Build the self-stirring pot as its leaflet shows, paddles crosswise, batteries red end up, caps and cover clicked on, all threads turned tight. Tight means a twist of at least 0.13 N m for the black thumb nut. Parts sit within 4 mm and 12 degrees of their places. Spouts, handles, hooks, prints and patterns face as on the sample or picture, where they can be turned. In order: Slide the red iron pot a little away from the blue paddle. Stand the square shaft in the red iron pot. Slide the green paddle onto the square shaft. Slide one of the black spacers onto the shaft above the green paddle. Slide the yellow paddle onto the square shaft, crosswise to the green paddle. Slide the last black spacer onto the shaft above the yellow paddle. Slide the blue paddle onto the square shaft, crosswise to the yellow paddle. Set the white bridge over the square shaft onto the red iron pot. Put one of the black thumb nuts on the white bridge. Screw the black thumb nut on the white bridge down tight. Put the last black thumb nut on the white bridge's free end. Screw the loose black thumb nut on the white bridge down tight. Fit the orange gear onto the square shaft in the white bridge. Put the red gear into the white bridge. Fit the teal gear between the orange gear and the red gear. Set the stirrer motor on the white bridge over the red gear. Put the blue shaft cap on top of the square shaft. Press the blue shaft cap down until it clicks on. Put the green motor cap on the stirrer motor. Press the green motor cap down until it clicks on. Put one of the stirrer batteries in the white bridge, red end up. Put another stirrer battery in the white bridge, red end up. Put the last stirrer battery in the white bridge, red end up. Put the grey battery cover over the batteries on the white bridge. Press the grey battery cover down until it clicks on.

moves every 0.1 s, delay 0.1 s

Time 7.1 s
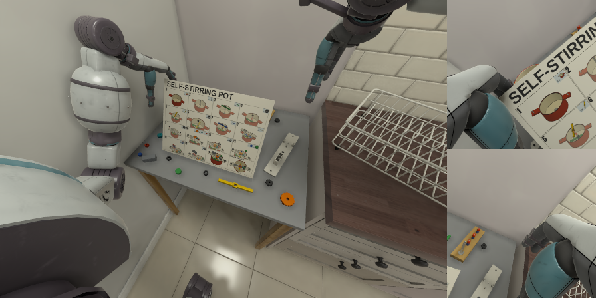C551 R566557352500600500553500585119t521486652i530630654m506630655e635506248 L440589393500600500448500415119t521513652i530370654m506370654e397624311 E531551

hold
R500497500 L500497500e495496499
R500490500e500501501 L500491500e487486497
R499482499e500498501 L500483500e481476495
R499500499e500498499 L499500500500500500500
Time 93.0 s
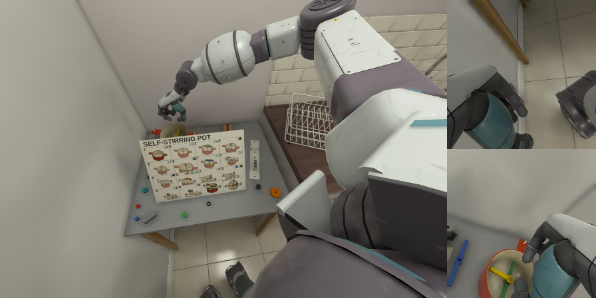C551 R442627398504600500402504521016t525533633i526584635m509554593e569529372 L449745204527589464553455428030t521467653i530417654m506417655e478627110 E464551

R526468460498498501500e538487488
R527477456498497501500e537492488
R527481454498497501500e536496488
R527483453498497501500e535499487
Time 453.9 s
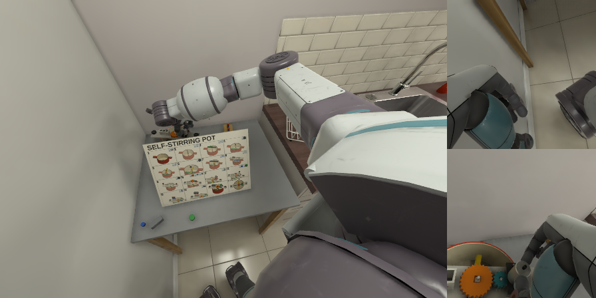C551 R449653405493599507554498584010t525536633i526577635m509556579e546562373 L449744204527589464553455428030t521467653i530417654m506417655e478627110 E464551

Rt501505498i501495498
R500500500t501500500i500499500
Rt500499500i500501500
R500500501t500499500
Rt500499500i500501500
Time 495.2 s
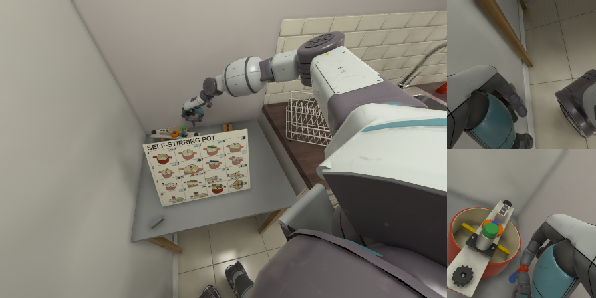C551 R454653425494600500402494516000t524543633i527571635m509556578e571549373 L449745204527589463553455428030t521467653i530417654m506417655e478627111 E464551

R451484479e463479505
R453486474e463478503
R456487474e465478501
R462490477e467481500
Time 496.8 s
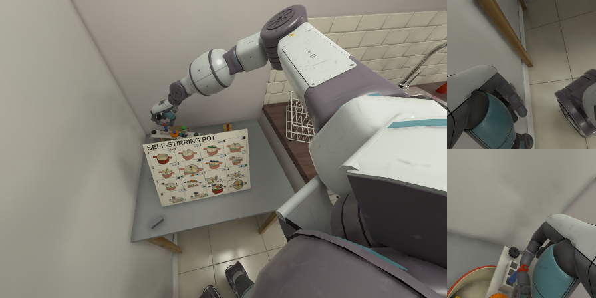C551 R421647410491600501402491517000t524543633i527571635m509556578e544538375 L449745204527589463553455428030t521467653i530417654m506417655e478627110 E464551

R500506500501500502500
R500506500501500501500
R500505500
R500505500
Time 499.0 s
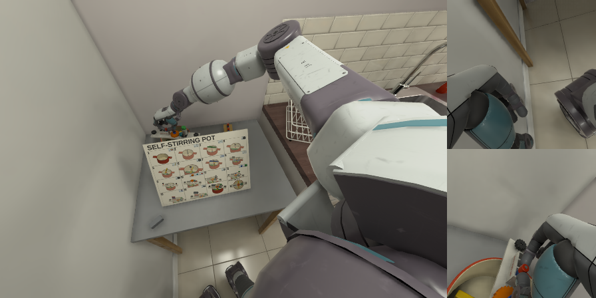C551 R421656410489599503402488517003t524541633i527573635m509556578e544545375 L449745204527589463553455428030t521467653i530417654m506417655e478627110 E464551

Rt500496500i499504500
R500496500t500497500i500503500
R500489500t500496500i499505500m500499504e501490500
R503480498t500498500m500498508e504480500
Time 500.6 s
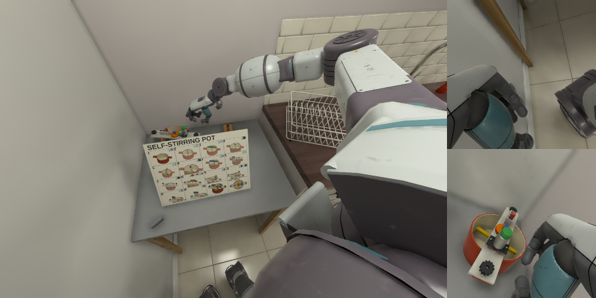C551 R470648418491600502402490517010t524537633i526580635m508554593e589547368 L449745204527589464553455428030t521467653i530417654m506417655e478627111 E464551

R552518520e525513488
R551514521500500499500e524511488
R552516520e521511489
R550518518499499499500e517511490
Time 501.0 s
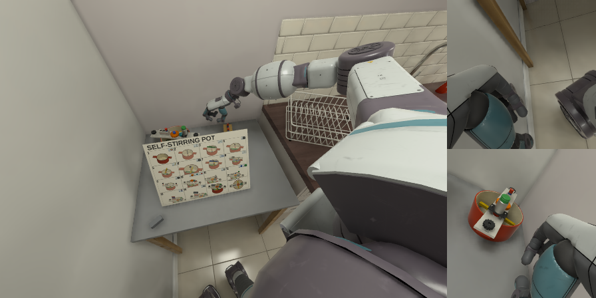C551 R492654426492600501402492517010t524537633i526580635m508554593e600552362 L449745204527589464553455428030t521467653i530417654m506417655e478627111 E464551

R546514519e514508491
R537516514
R523517508
R510511505
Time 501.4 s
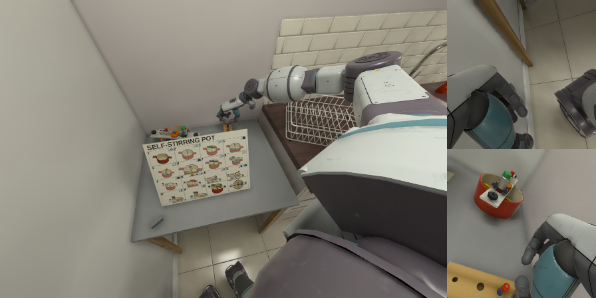C551 R509661432492600500402492516010t524537633i526580635m508554593e606556359 L449745204527589463553455428030t521467653i530417654m506417655e477627111 E464551

R504506502
hold
hold
hold
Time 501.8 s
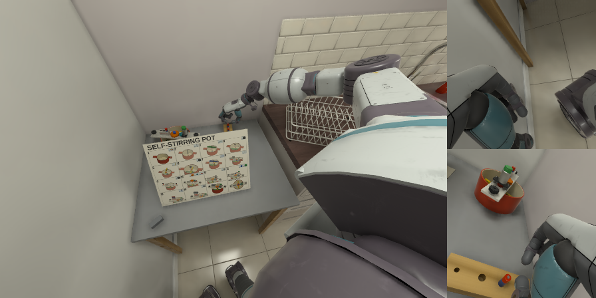C551 R511663433493600500402493516010t524537633i526580635m508554593e607558358 L449745204527589464553455428030t521467653i530417654m506417655e478627111 E464551

R498509499500500499500
R497519497
R496528496
R497527498
R498522499
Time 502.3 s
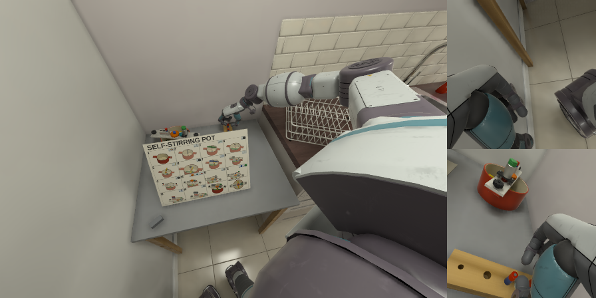C551 R510670432493600500401494516010t524537633i526580635m508554593e604561359 L449745204527589463553455428030t521467653i530417654m506417655e478627111 E464551

R499514499
R499507500
Re498497502
hold
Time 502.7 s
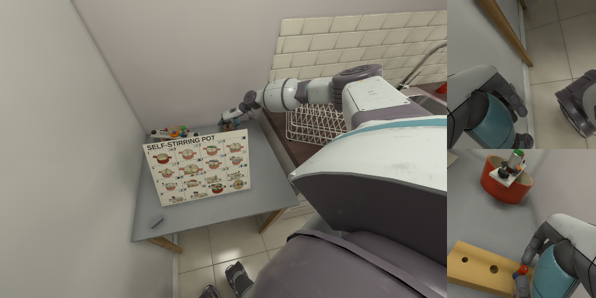C551 R509677432493600500401493516010t524537633i526580635m508554593e602565359 L449745204527589464553455428030t521467653i530417654m506417655e478627111 E464551

hold
hold
Rt500502500i500498500
Rt500505500i500495500
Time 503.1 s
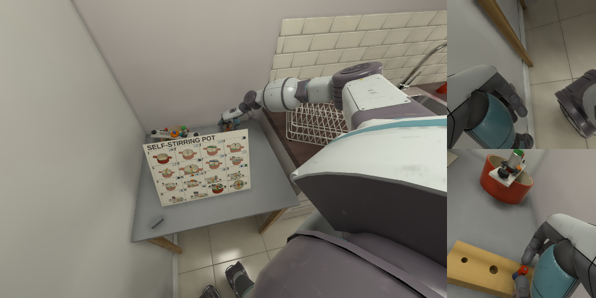C551 R509676431493600500401493516010t524537633i526580635m508554593e602564360 L449745204527589464553455428030t521467653i530417654m506417655e478627110 E464551

hold
Ri501495500
Rt500502500i501495500
Rt500503500i501495500
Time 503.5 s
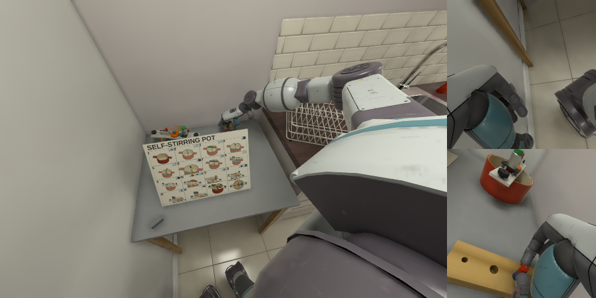C551 R509676431493600500401493516003t524541634i527575635m508554593e602564360 L449745204527589464553455428030t521467653i530417654m506417655e478627110 E464551

Rt500499499i500499499
Rt500502498i500498498m500500498
Rt501505497i501496497m500499496
Rt501506497i501495497
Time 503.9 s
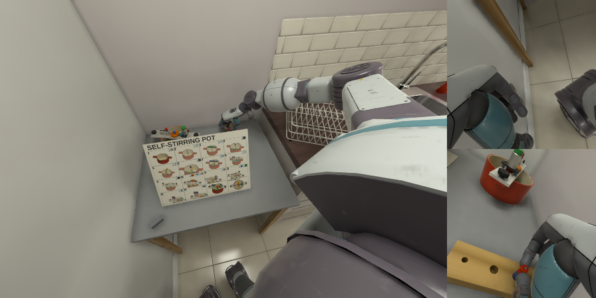C551 R509676431493600500401493516002t524541633i527572635m508554592e602564360 L449745204527589464553455428030t521467653i530417654m506417655e478627110 E464551

R500498500t501506498i501494498m500500496
R500492500m500500496
R499485500t501506498m500500496
R495480499t501507498i501494498m500500496
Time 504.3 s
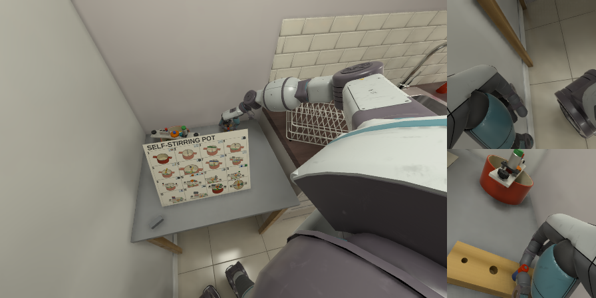C551 R509675431493600500401493516000t524543633i527571635m508554587e602563359 L449745204527589463553455428030t521467653i530417654m506417655e478627110 E464551

R487479496m500500496
R472477493500501500500
R460478490500503499500m500501497
R453478488500508499500e483478511
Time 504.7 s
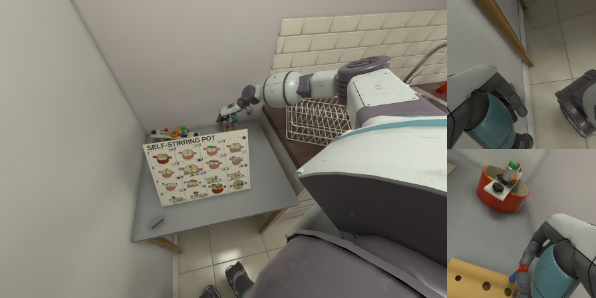C551 R504667430493600500402493516000t524543633i527571635m508554582e603559360 L449745204527589464553455428030t521467653i530417654m506417655e478627110 E464551

R454480488500513500500e480470512
R462482491500515500500m500501498
R471488492500514500500
R476491493500512500500
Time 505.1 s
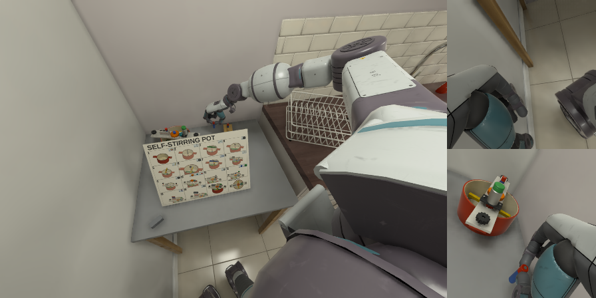C551 R486659426494600501405494531000t524543633i527571635m508555579e595549365 L449745205527589464553455428030t521467653i530417654m506417655e478628111 E464551

R479491494500511501500
R481491495500510500500e480477507
R483493494499510500500e490493503
R483494495499510500500e499509501
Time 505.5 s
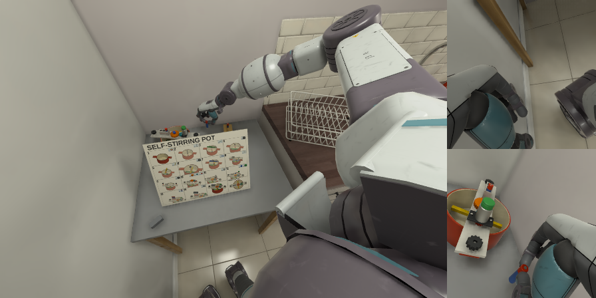C551 R477655424494600503412494546000t524543633i527571635m508556578e586536369 L449745204527589464553455428030t521467653i530417654m506417655e478627111 E464551

R478489495500513500500e503520499
R475490494500516500500
R470487494501519500500
R469487493501519500500
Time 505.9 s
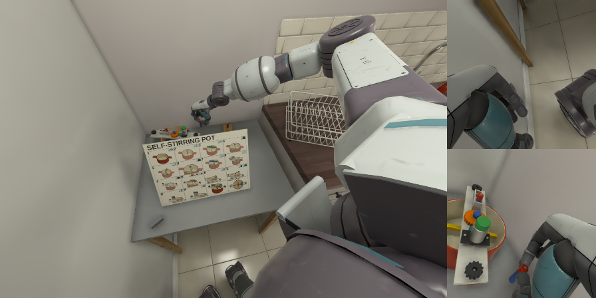C551 R468651421495600503421494561000t524543633i527571635m508556578e585542369 L449745204527589464553455428030t521467653i530417654m506417655e477627111 E464551

R469488492501519500500
R470487493500519500500e474505507
R470489491500519500500e468502508
R469488492500519500500e465500508
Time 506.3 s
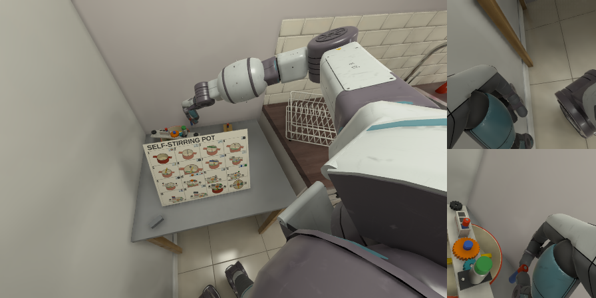C551 R455646419496600504441494581000t524543633i527571635m508556578e577547371 L449745205527589464553455428030t521467653i530417654m506417655e478627111 E464551

R468487492501519500500e462500507
R467486492501519499500e458500506
R466486491500519499500e454499504
R464487490500519499500e451498503
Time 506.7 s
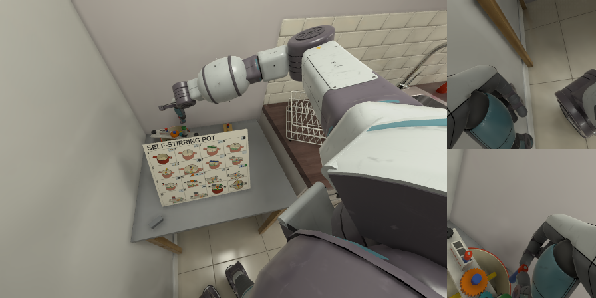C551 R443640416496600506465493593000t524543633i527571635m508556578e562547374 L449745204527589464553455428030t521467653i530417654m506417655e478627110 E464551

R459487489500518499500e444499501
R455491488500518499500e439502498
R460504490500514499500e445507496
R471522492500509499500e458514495
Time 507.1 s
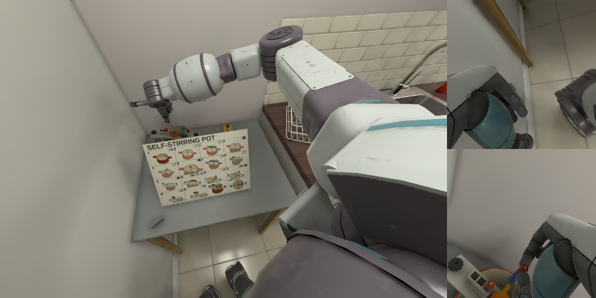C551 R426635412498600506491494599000t524543633i527571635m508556578e540547375 L449745204527589463553455428030t521467653i530417654m506417655e478627111 E464551

R486531496500505499500e475518496
R495523499e489513497
R501512501
hold
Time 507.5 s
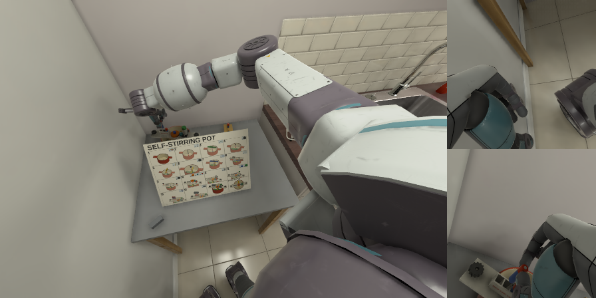C551 R419644410499600506500494600000t524543633i527571635m508556578e528552373 L449745204527589464553455428030t521467653i530417654m506417655e478627110 E464551

hold
hold
hold
R500502500501500501500
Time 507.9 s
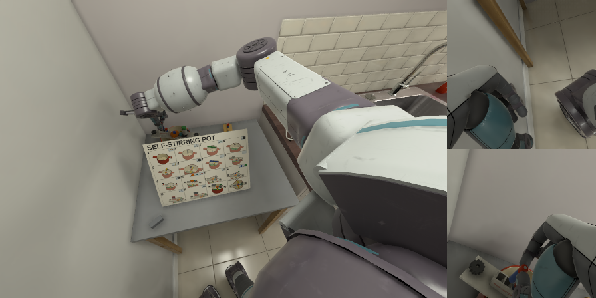C551 R419645410499600507500493600000t524543633i527571635m508556578e528553373 L449745204527589464553455428030t521467653i530417654m506417655e478627111 E464551

R500504500502500501500
R501506499502500501500
R500506499503500501500
R500506499
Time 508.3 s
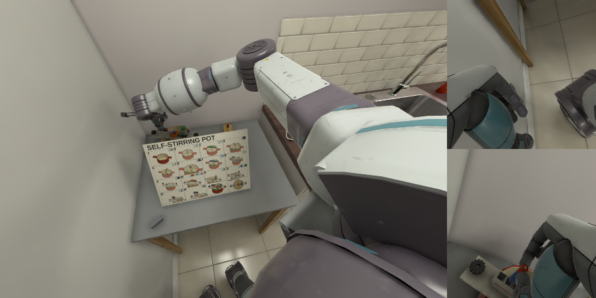C551 R418647410498600509500491600000t524543633i527571635m508556578e528554373 L449745204527589463553455428030t521467653i530417654m506417655e478627111 E464551

R500506499502500500500
R500506500
R500506500
R500507501
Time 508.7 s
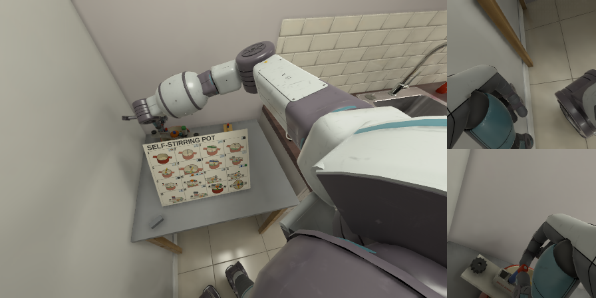C551 R418649410498599511500489599000t524543633i527571635m508556578e527556373 L449745204527589464553455428030t521467653i530417654m506417655e478627111 E464551

R500505501
R500505500
R500505500
R500506500
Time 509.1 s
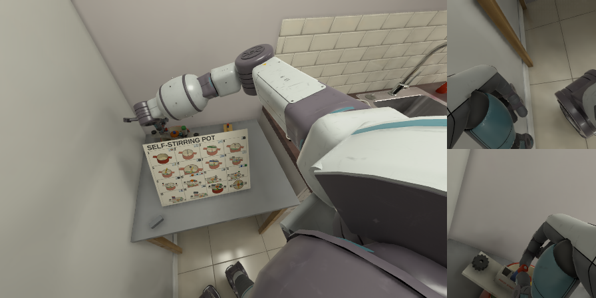C551 R419652410498599511500489599000t524543633i527571635m508556578e527557372 L449745204527589464553455428030t521467653i530417654m506417655e478627111 E464551

R500506501e499500500
R501506500e499500500
R500506500e499501500
R500506500e500503499
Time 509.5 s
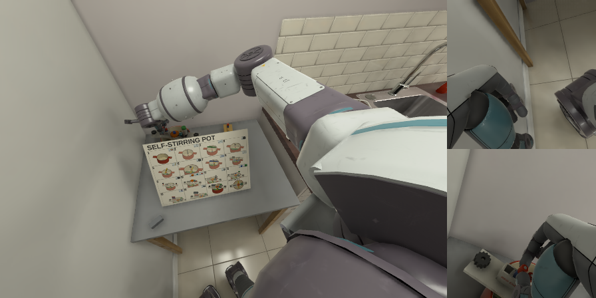C551 R419654409498599511500489599000t524543633i527571635m508556578e526558372 L449745204527589463553455428030t521467653i530417654m506417655e478627110 E464551

R500506500e500503499
R500503501e500501499
hold
R500503500
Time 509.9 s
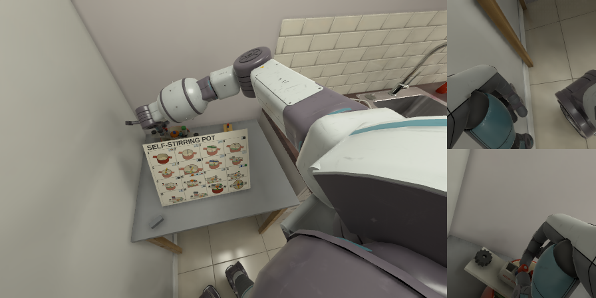C551 R418656410498599512500488599000t524543633i527571635m508556578e526559372 L449745204527589464553455428030t521467653i530417654m506417655e478627111 E464551

hold
Rt502505498
Rt501502499i500498499
R500502500t499500500i500500501
Rt500499500i500501500
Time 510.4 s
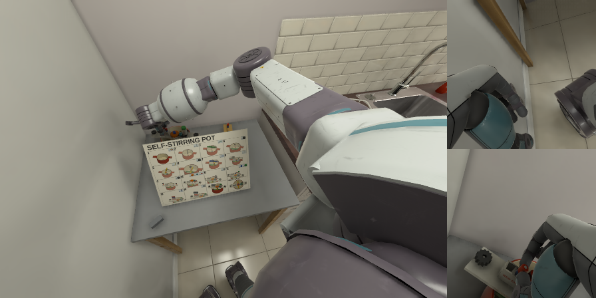C551 R418656410498599512500488599000t524542633i527571635m508556578e526559372 L449745204527589464553455428030t521467653i530417654m506417655e477627111 E464551

R500501500i500501500
Rt500498500i500501499
Rt500497501i500502500
Rt500494501i499507500m500499503
R500499500t500496501i499503500m500499505
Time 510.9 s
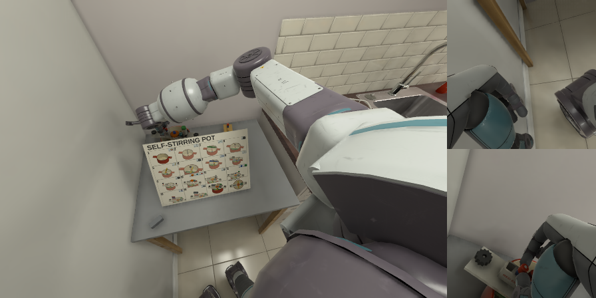C551 R419656410498599512500489599003t524541632i527573635m508556578e526559372 L449745204527589464553455428030t521467653i530417654m506417655e478627111 E464551

R500492500t500493501i499505500m500499506
R502484499t500494501m500500507
R507474495t500498500i500502500m500500507
R516470491t500502500m500500506e520481505
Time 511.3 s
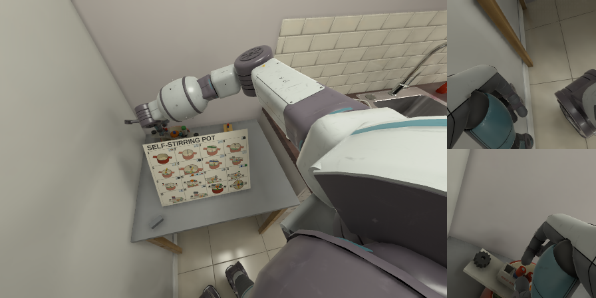C551 R419653409498599512500488599013t524534633i526579635m508554585e527558372 L449745204527589464553455428030t521467653i530417654m506417655e478627110 E464551

R528468491t500503500m500500504e531478506
R540473494500502500500e541481506
R549485502499504501500m500500502e546489504
R553498510498507501500m500500501e546495502
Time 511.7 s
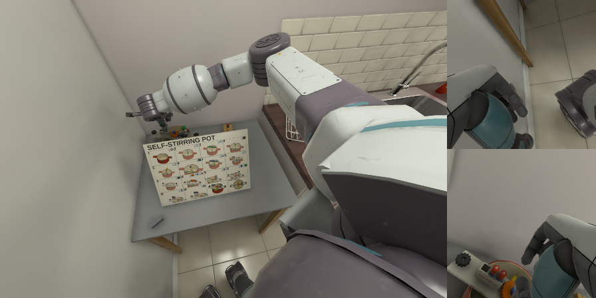C551 R429640406497599512501488599011t524536633i526580635m508554592e539550375 L449745205527589464553455428030t521467653i530417654m506417655e478627111 E464551

R554505516499508501500e544499499
R553510517499509501500e541503498
R552512517499510501500e539504496
R552513518499511501500e537504495
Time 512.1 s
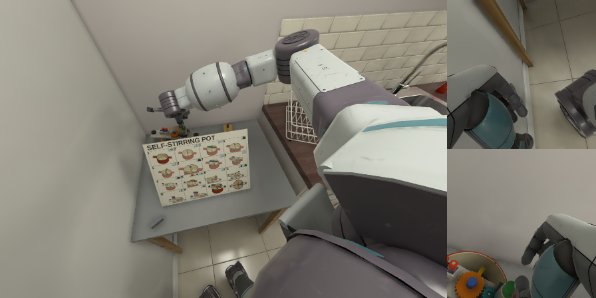C551 R451641411496599511512489599010t524536633i526580635m508554593e558549374 L449745204527589464553455428030t521467653i530417654m506417655e477627111 E464551

R552511519499511501500e536503494
R552514518499512501500e535504494
R552514518499511502500e534504493
R551512518500511502500e533503491
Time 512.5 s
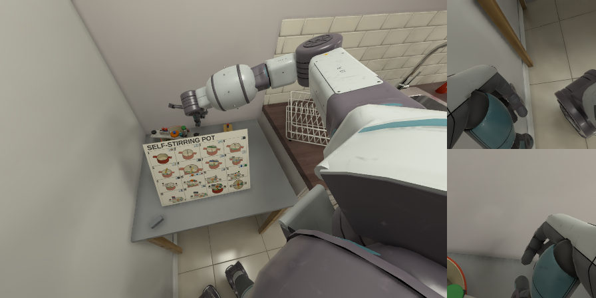C551 R473647418496599510528491596010t524536633i526580635m508554593e573551372 L449745204527589464553455428030t521467653i530417654m506417655e478627111 E464551

R551511519500510501500e532503490
R550514519500510501500e530503490
R550517520499508501500e528504490
R546518523500507501500e524504491
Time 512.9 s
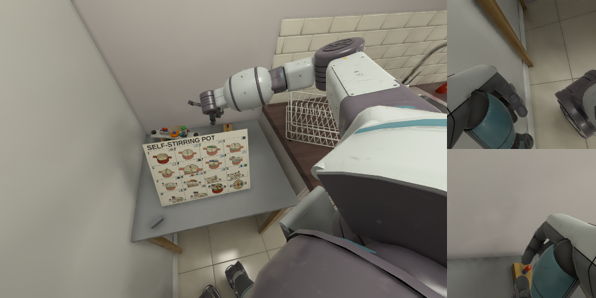C551 R494652426495599511542492591010t524536633i526580635m508554593e586552368 L449745204527589464553455428030t521467653i530417654m506417655e477627111 E464551

R538520525500505501500e515505494
R528523523e507507497
R518517518e502505498
R510511512
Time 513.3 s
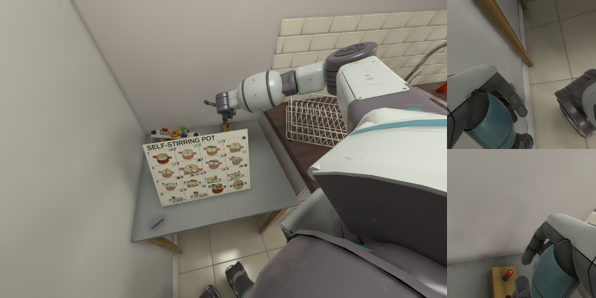C551 R510660435494599510548494587010t524536633i526580635m508554593e594554365 L449745204527589463553455428030t521467653i530417654m506417655e478627110 E464551

R504505506
hold
hold
hold
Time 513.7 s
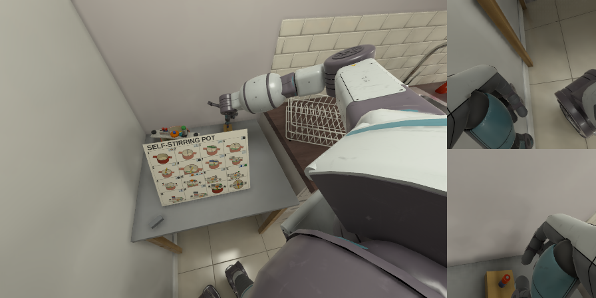C551 R513664439494599510548494587010t524536633i526580635m508554593e594555365 L449746204527589463553455428030t521467653i530417654m506417655e477627111 E464551

R497509502
R495519504500501499500
R493527505
R493526505
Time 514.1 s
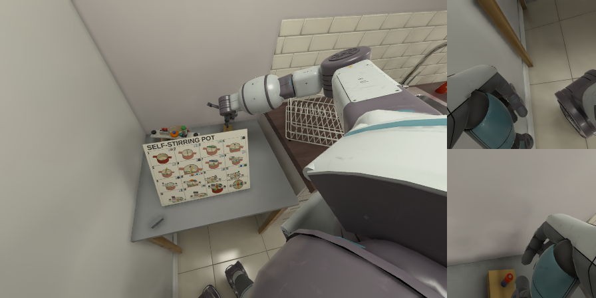C551 R512667440495599510549493587010t524536633i526580635m508554593e591557366 L449746205527589464553455428030t521467653i530417654m506417655e477628111 E464551

R496522503
R499514501e493504502
R501506501
hold
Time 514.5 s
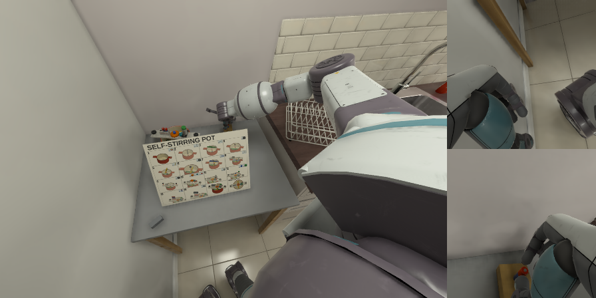C551 R510676441496599510549493587010t524536633i526580635m508554593e586562367 L449745204527589463553455428030t521467653i530417654m506417655e478627111 E464551

hold
hold
Rt500501500i500498500
Rt500504500i500495500
Ri500495500
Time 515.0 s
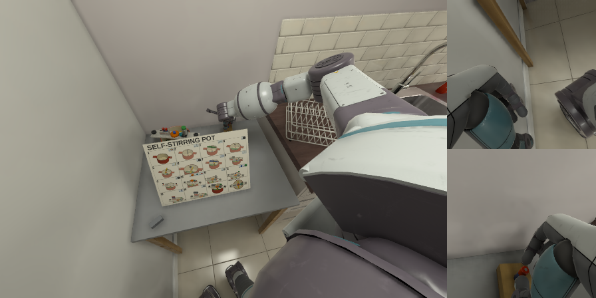C551 R511676441495599511549493587010t524537634i526579635m508554593e586561367 L449745204527589464553455428030t521467653i530417654m506417655e478627111 E464551

Rt500504500i501495500
Ri501495500
Rt500503500i501495500
Rt500500499i500498500
